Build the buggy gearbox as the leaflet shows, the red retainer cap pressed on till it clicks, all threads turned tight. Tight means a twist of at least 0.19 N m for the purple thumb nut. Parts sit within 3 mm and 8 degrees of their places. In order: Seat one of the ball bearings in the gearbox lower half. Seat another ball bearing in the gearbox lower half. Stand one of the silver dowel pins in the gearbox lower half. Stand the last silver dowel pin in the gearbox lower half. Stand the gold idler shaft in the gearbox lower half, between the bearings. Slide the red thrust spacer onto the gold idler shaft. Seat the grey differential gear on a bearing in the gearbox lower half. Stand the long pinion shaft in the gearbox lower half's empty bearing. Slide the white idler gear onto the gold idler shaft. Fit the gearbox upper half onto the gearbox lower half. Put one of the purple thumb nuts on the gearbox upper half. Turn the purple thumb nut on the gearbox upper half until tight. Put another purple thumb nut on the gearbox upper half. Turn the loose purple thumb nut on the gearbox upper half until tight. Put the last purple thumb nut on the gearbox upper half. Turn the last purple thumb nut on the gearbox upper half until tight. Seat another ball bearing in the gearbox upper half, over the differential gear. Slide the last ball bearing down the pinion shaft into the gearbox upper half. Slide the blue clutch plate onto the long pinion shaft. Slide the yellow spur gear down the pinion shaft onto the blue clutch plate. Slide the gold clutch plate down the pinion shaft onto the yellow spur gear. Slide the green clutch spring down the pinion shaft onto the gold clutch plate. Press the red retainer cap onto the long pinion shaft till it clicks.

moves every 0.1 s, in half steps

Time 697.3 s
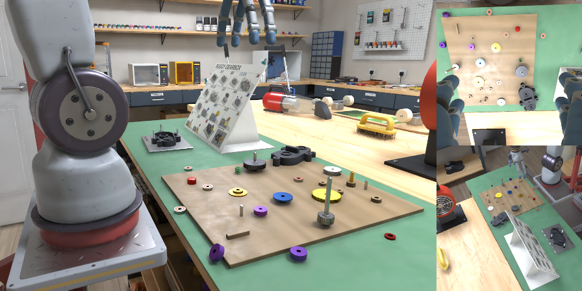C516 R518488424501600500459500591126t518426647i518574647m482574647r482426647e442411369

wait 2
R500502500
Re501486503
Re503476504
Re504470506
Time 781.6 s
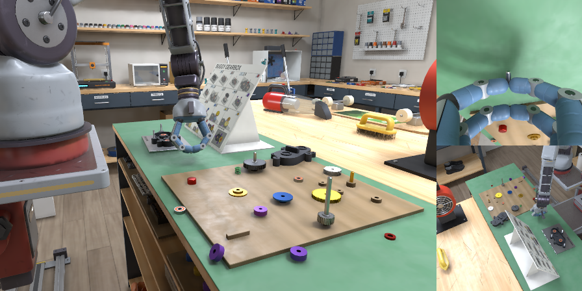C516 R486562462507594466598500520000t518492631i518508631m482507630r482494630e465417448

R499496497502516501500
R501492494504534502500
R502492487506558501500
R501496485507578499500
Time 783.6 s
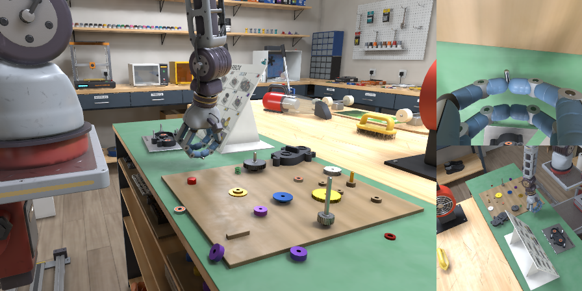C516 R490561458483594529414500449000t518491632i518507630m482507630r482494630e484409426

R508498493524522514500i500496499
R509500491530520517500
R514504480548512525500
R515510474561504530500
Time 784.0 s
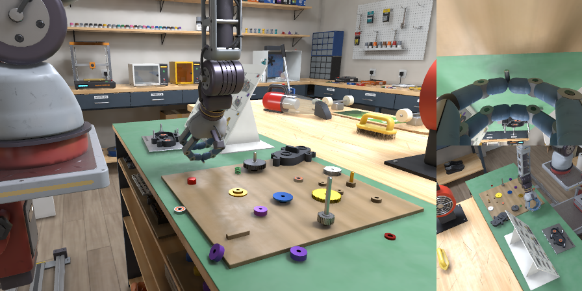C516 R492561455474579555409499458000t518491632i518507631m482507630r482494630e497415418

R513518477551502523500
R505522489531500513500
R502516496514500507500
R500508500505500503500
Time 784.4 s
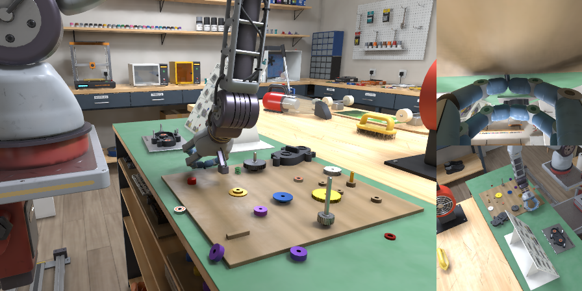C516 R493564453468564570409500459000t518491632i518507631m482507630r482494630e513429410

hold
hold
R502500496
R503500493
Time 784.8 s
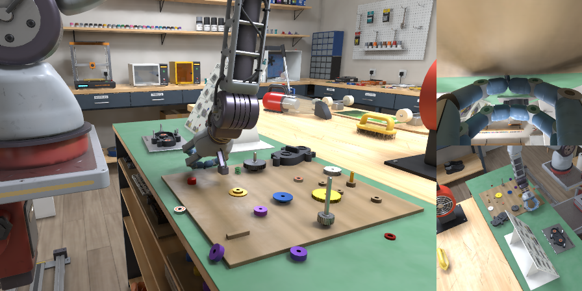C516 R493564453468564570409500458000t518491632i518507631m482507630r482494630e513429410

R503498493
R503496495
R503494495
R503494495
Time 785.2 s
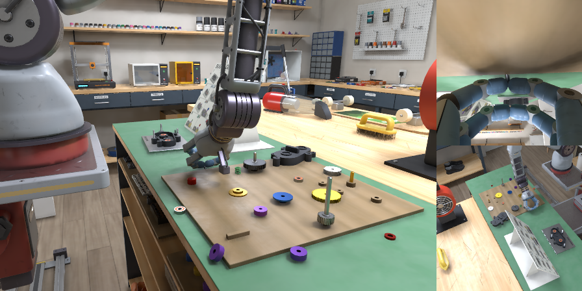C516 R494563452468564570409500458000t518492632i518507631m482507630r482494630e514429408

R503494495
R503496495m500497499
R503496495
R503498495
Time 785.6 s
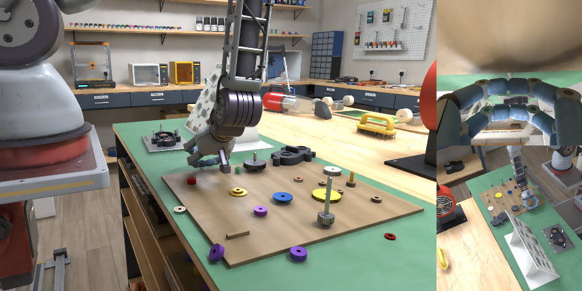C516 R495562451468564570409500459000t518493631i518506630m482507630r482494630e514428407

R503498495
R503498495
R503498493
hold
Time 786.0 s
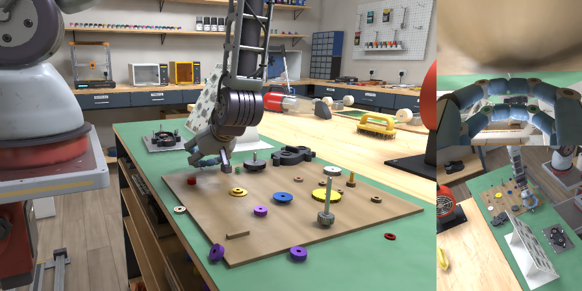C516 R495562449468564570409500459000t518493631i518506630m482507630r482494630e514427406

R497500505
R492498516
R490496520
R491496518
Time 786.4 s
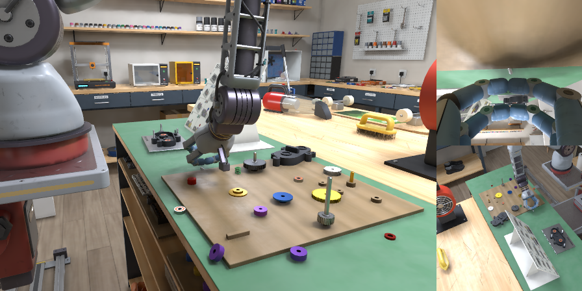C516 R494561452468564570409500458000t518493631i518506630m482507630r482494630e513427408

R495498511
hold
hold
R499492502487496494500
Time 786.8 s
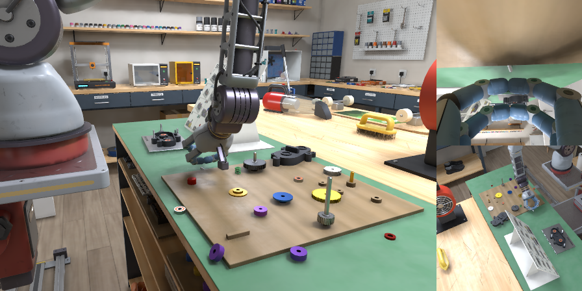C516 R493561453468565569409500458000t518493631i518506630m482507630r482494630e512426409

R496488503473492487500t500500499i500500499m500500499r500500499
R491492505455488478500t500496499i500505500m500504500r500495500
R491506505445484471500t500493500i500508500m500507500r500492500
R491510505450486471500i500507501
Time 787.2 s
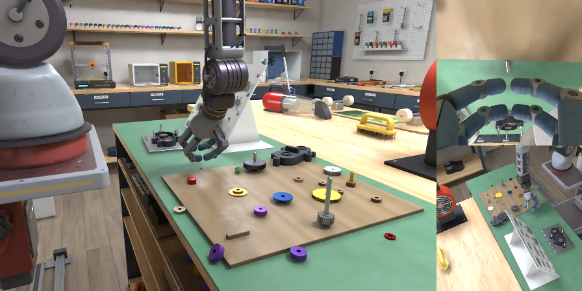C516 R492561454476587542413500450007t518488631i518511630m482511630r482489630e497414417

R496512505462490477500
R498506504477494487500
R501502503
hold
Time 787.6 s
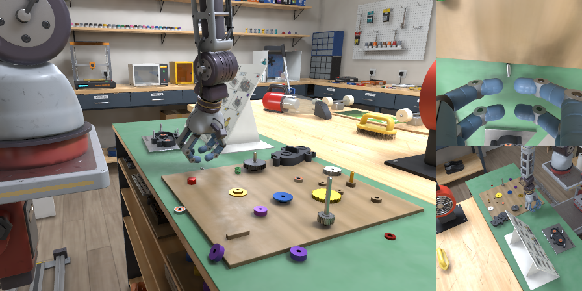C516 R492563454482594529415500447012t518486631i518513631m482514630r482486630e488411423

hold
R499512502
R499522502
R499526502
